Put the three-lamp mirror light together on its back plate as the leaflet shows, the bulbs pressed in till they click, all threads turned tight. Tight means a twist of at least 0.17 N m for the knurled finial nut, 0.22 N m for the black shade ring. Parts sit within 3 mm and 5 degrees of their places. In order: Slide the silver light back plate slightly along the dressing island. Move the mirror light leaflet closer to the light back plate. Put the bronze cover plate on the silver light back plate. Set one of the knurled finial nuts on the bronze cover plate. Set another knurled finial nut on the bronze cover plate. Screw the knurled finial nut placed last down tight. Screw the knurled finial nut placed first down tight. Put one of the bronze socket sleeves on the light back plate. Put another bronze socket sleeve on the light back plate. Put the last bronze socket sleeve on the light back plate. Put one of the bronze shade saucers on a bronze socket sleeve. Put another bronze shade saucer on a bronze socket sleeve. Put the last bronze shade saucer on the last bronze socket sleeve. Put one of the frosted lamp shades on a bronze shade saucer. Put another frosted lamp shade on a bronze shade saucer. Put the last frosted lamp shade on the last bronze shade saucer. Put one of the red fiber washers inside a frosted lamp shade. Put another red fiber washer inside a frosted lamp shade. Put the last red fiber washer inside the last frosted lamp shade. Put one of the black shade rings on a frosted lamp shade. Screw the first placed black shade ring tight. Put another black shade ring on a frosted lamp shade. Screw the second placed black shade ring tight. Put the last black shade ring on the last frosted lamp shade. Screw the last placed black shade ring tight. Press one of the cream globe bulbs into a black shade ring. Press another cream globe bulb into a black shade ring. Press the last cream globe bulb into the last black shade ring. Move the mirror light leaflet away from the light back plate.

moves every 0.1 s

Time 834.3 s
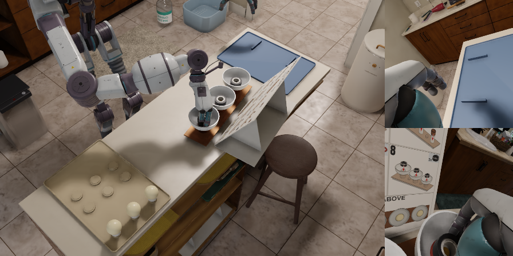C551 R511791499499600500519500402034t522520654i521596654m509555584e396751501 L555767657500600500401500515119t522522648i530362649m506362650e483718768

R499500499501445500500m500500508
R499498499501444499500m500500507e451490475
R499500501502447498500e457490480
R500499501502450498500m500500503e464484482
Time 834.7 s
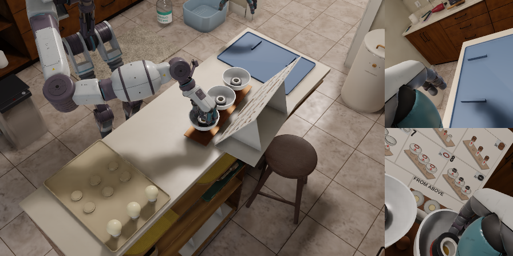C551 R511791499498600499582501443035t522520654i522596654m509555592e378746491 L555767657500600500401500515119t522522648i530362649m506362650e483718768

R500498500502454498500
R499499499502459498500
R500499499503461498500
R500499499502462499500e499496499
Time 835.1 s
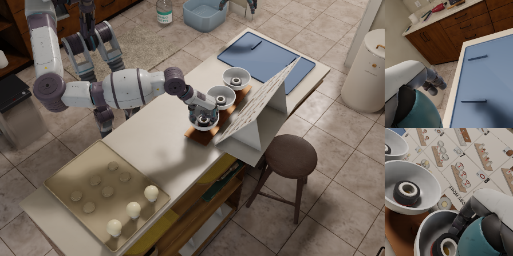C551 R511791499499600499600501498034t522520654i522596654m509555593e371742488 L555767657500600500401500515119t522522648i530362649m506362650e483718768

R500500500502462499500
R501499500502462499500
R501500500502461499500
R501499500501459500500
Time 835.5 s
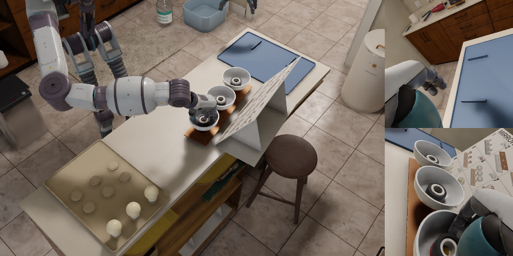C551 R510791499500600499586500551034t522520654i522596654m509555593e376743489 L555767657500600500401500515119t522522648i530362649m506362650e483718768

R500500501501457500500e537496513
R500499501501455500500e545487515
R501499500500452501500t500501499
R501499501500449501500t500505499i500496500
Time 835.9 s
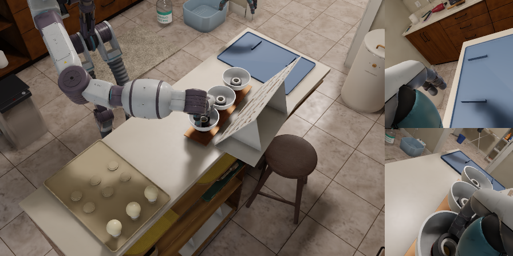C551 R510791498501600500537500593034t522521653i522596654m509555593e393740495 L555767657500600500401500515119t522522648i530362649m506362650e483718768

R501500502500447501500t500505500e567480535
R501499501500475501500i500496500
R501498501500518502500t500499500i499500500
R498500499500546502500t499504499i500497500m500500499e448513472
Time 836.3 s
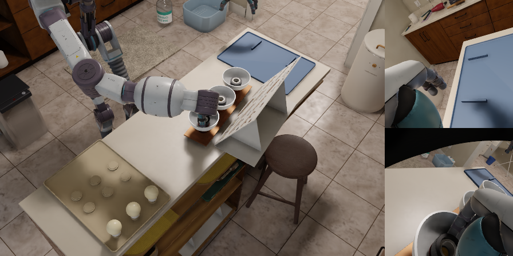C551 R511791499500600500526501597031t521522653i522593654m509555593e404737501 L555767657500600500401500515119t522522648i530362649m506362650e483718768

R497499500500553501500t501507499i501494499m500499496
R498498500500551499500t501509499i501491499
R501499501501547498500i501491499m500500496e450505479
R502499501501543498500t501507499i501489499m500500496
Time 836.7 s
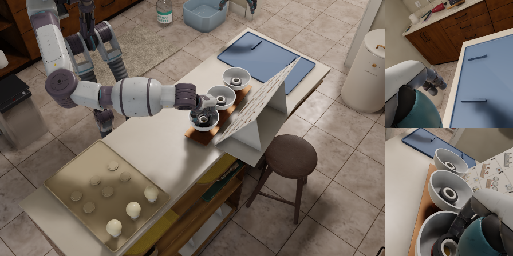C551 R510791499498600500582501558027t522525653i522592655m509554588e382740491 L555767657500600500401500515119t522522648i530362649m506362650e483718768

R501499500500541499500i501490499m500500496
R500499500500539499500i501492499m500500496
R500500500500538498500m500500496e481514498
R500500500500539498500m500500496e489534506
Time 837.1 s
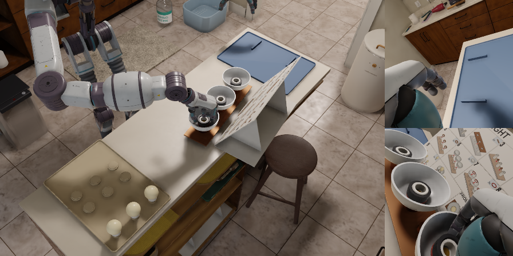C551 R511791499499600501600501506027t522526653i522592655m509554583e372740488 L555767657500600500401500515119t522522648i530362649m506362650e483718768

R500500500499541499500e497533508
R501500500499543500500m500501497
R501499500499546500500
R501499500499548501500
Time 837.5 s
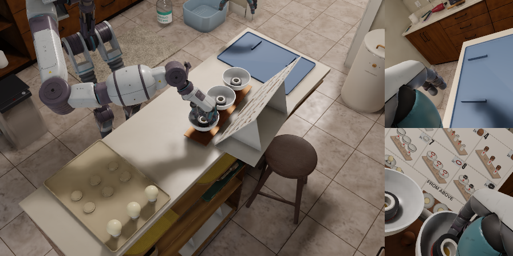C551 R511791499500600502589501453027t522526653i522592655m509555579e374750491 L555767657500600500401500515119t522522648i530362649m506362650e483718768

R501500500498552501500e535507515
R501500499498555501500t500507499i500492499m500501500
R501499499498557502500t500503500i500497500e551506526
R501499500498556502500t500501500i500501500m500499500e554495526
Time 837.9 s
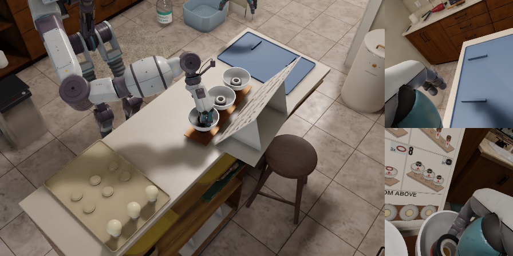C551 R511791499501600502522502403029t522525653i522592655m509556579e389754498 L555767657500600500401500515119t522522648i530362649m506362650e483718768

R500499501498539502500t500500499m500499500e539487517
Rt501500500i500501500
R499500500499487502500t500499500i500501500
R499501500500463501500t500498500i500503500
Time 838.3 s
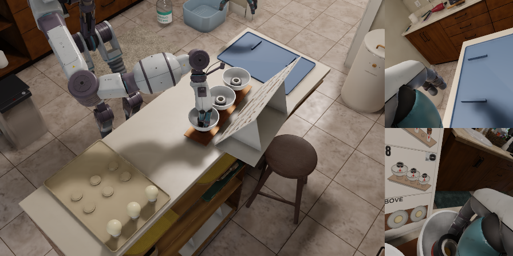C551 R512791499500600500506500400030t522524653i522594655m509555579e397751501 L555767657500600500401500515119t522522648i530362649m506362650e483718768

R498501499500448500500t500497500i500503500
R498500500500444499500i500502500
R498499500501445499500m500500501
R499499500502447499500i500499500m500499507e462492483
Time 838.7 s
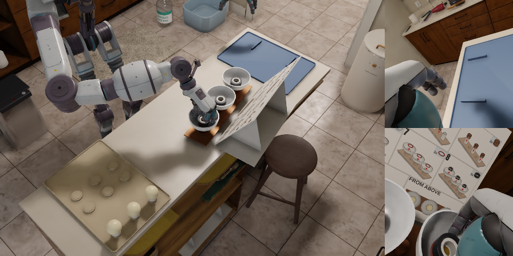C551 R511791499498600499578501437034t522521653i522597655m509555580e379749493 L555767657500600500401500515119t522522648i530362649m506362650e483718768

R499499500502451498500t500499500m500500507
R499498500502456498500m500500507
R500499500502459498500m500500506
R500499499502460499500m500500505
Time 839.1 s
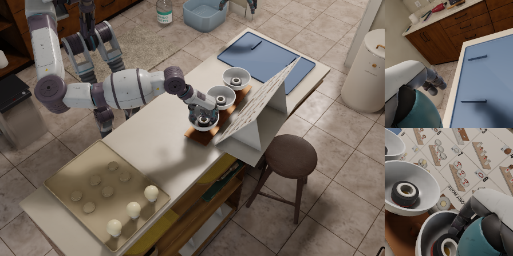C551 R511791499499600499600501495034t522521653i522596655m509554589e372746489 L555767657500600500401500515119t522522648i530362649m506362650e483718768

R500500499502460499500m500500504
R501498499502460499500
R500499500501460499500
R500499500501459500500e529498509
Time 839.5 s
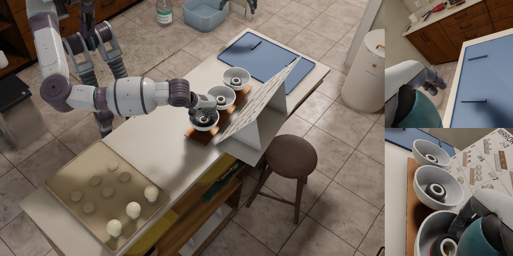C551 R510791499500600499587500549034t522521653i522596655m509554592e376746490 L555767657500600500401500515119t522522648i530362649m506362650e483718768

R500500501501458500500
R501499501501454500500i499500500m500500501
R501500501501450501500i500499499e556482521
R501499500500447501500t500504501i500495500
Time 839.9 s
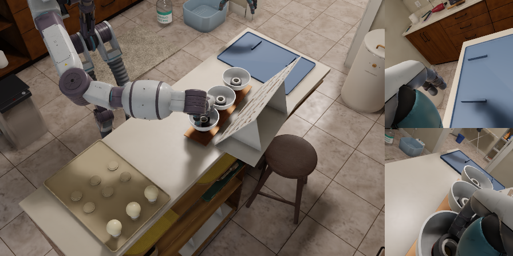C551 R510792499501600500538500592033t522521653i522595654m509554593e393743496 L555767657500600500401500515119t522522648i530362649m506362650e483718768

R501498500500446501500t500504500e567471534
R501499502500475501500t500504500i500501500
R501498501500518502500t499500500i500498500
R498501499500546502500t499504499i500495499m500500499e448517472
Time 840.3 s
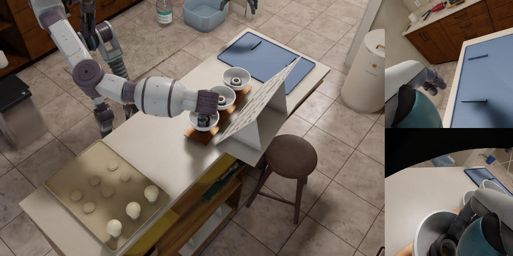C551 R511791499500600500517501598031t521522653i522594655m509554593e404738501 L556767658500600500401500515119t522522648i530362649m506362650e483718768

R497499499500552500500t501508499i501491499m500500496
R498498500500550499500t502510499i501490499
R500498501501547498500i501488498m500500496e450505480
R501498501501544498500t501506499i501488498m500500496
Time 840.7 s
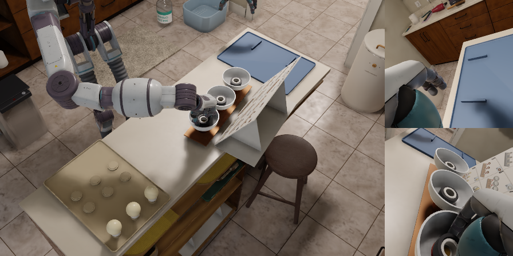C551 R510791499498600500582502557027t521525653i522592655m509554588e383742491 L555767657500600500401500515119t522522648i530362649m506362650e483718768

R500499500500541498500m500500496
R500499500500540498500m500500496e475509494
R500498500500539499500m500500496e483527503
R500499500500540499500m500500496e491534508
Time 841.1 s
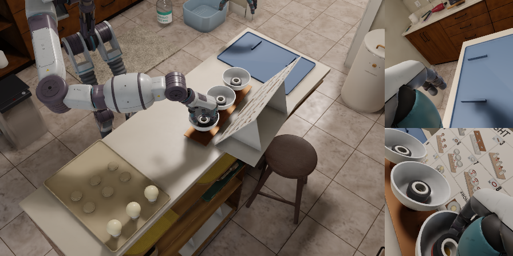C551 R511791499499600501600501505027t521525653i522592655m509554583e373746489 L555767657500600500401500515119t522522648i530362649m506362650e483718768

R500499500499542499500
R500498500499544499500m500501497
R500498500499546500500
R500499500499548500500
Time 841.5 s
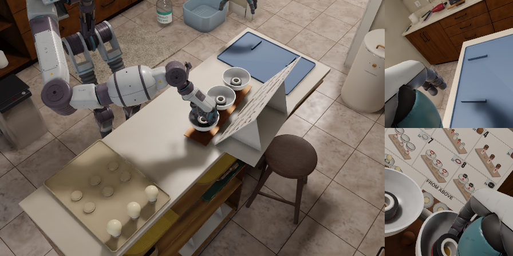C551 R511791499500600502583501445028t521525653i522592655m509555579e374753492 L555767657500600500401500515119t522522648i530362649m506362650e483718768

R501499500498552501500
R501498500498556501500t500506499i501492499e545506521
R501498500498557502500t499502500i500497500
R500499500498555502500t500501500i500501500e552492524
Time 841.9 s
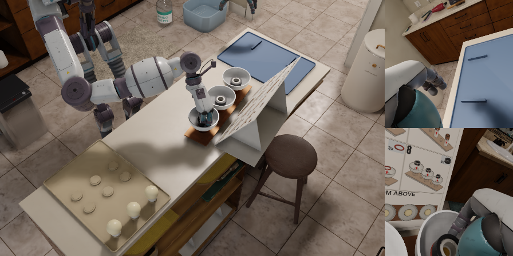C551 R511791498501600502530501405029t521524653i522591655m509555579e390757500 L555767657500600500401500515119t522522648i530362649m506362650e483718768

R500499501498537502500t500501500e537487515
R500498501498516502500t501500500i500501500
Rt501499500i500501500
Rt501497500i500503500
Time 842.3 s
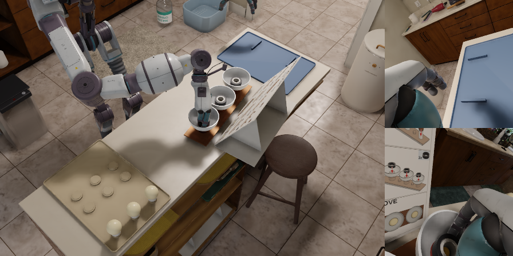C551 R511791499500600500497500400030t521524653i522593655m509555579e399754504 L555767657500600500401500515119t522522648i530362649m506362650e483718768

hold
R501500500500498500500t500498500i500501500m500500501e498496497
R501500500500480500500m500499506e481489484
R499500500500458500500t500499500m500498509
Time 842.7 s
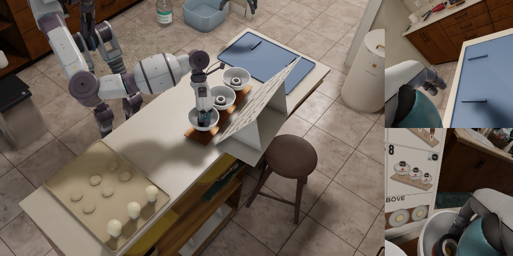C551 R512791499499600500516500401033t521521653i522595655m509554583e397752502 L555767657500600500401500515119t522522648i530362649m506362650e483718768

R497500499501446499500m500499508e449488470
R497500499501443499500m500500506
R498499499501445498500m500501504
R499500501502448498500e462493484
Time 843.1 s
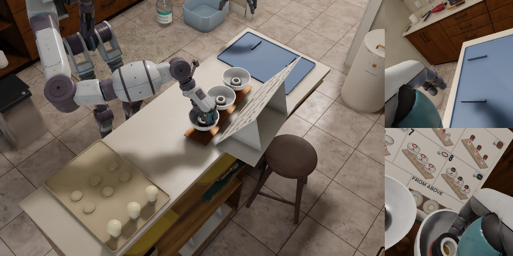C551 R511792499498600499581500441033t521521653i522595655m509554591e379748492 L554767657500600500401500515119t522522648i530362649m506362650e483718768

R500499500502453498500m500500502
R500498499502457498500
R499500499502460499500
R499499498502461499500
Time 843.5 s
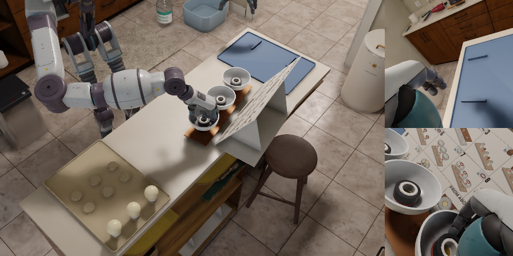C551 R511791499499600498600501498033t522521653i522595655m509554592e372745489 L555767657500600500401500515119t522522648i530362649m506362650e483718768

R500499499502462499500
R501499500502462499500
R500500500502461500500
R500500500501459500500e530499510
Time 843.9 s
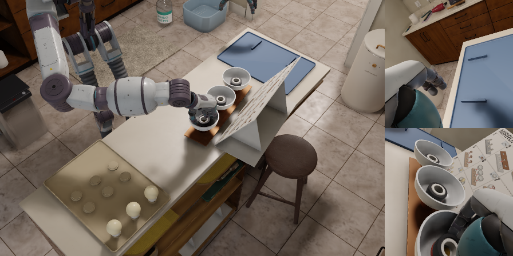C551 R510791499500600499590501544033t521521653i522595655m509554593e377745490 L555767657500600500401500515119t522522648i530362649m506362650e483718768

R500500499501457500500
R501499500501454500500
R501500500501450501500t500501500i500499500e556482521
R501499500500447501500t500504500i500495500
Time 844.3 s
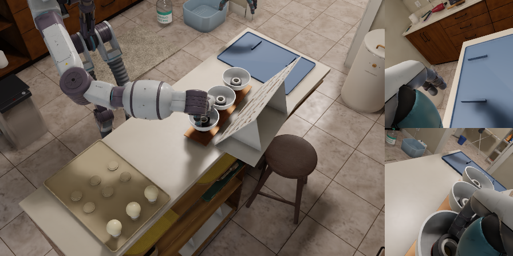C551 R510792499501600500536500593033t522521653i522595655m509554593e394742496 L555767657500600500401500515119t522522648i530362649m506362650e483718768

R500499500500447501500t500505500e565472533
R500499502500479501500i500500499
R501498501499522502500t499500500i500499500
R498501499500548502500t500504500i501496500m500500499
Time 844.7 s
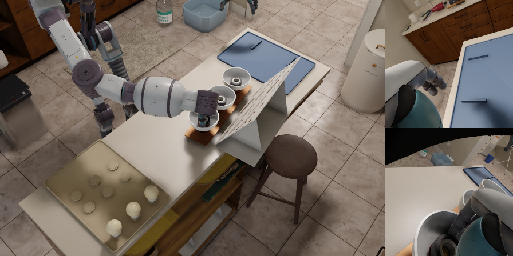C551 R511792499499600499528501596030t520522653i522592654m509554593e404738501 L555767657500600500401500515119t522522648i530362649m506362650e483718768

R497499499500553500500t501508499i501491499m500500496e439515471
R498499500501550499500t502510499i501490499
R500499501501546499500t502508499m500500496
R500500501501544499500m500500496e458499483
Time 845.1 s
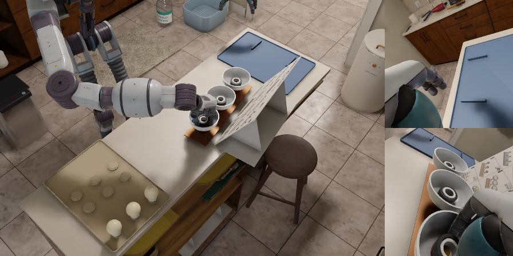C551 R511791499498600500578502563028t520524653i522592655m509554588e383742492 L555767657500600500401500515119t522522648i530362649m506362650e483718768

R500499500500542499500t501507499m500500496
R499499500500540498500t501508499m500500496e474509494
R499500501500539498500m500500496e482531504
R499500500500541499500e490535508
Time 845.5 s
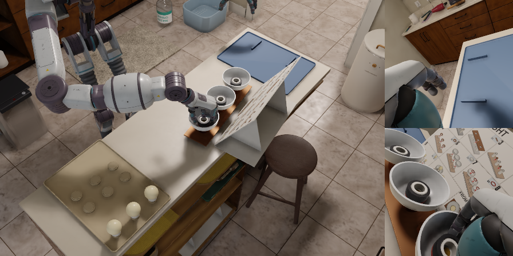C551 R511792499499600501600501503028t520524653i522592655m509554582e372746489 L555767657500600500401500515119t522522648i530362649m506362650e483718768

R500500500499542500500m500500497
R500500500498544500500
R500499500498546500500m500501498
R500500500499549500500
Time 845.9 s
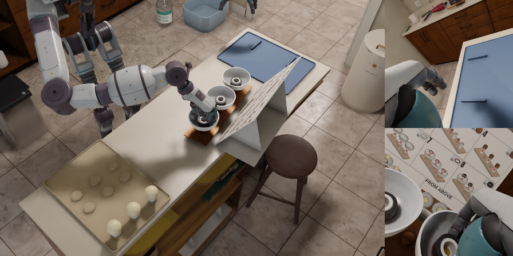C551 R511791499500600501587501451028t521525653i522592655m509554580e374753492 L555767657500600500401500515119t522522648i530362649m506362650e483718768

R500500500499553501500e536509517
R501499500498556501500t500505499i501493499m500501499
R501499500498557502500t499502500i500497500m500500499e553505527
R501500501498554502500t499500500i500501500m500499500e552492524
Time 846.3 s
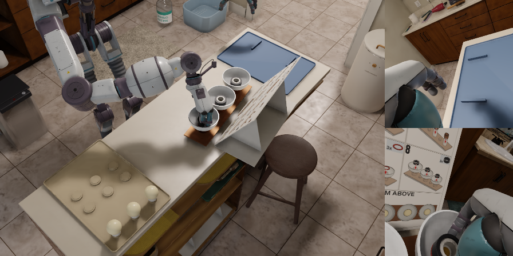C551 R511791498501600502529501404030t521523653i522592655m509556579e390757500 L555767657500600500401500515119t522522648i530362649m506362650e483718768

R500499501498536502500m500499501
R500499500498511502500t501499500i500501500e513490503
R499501499499482501500
R498500500500459500500t501497500i500503500
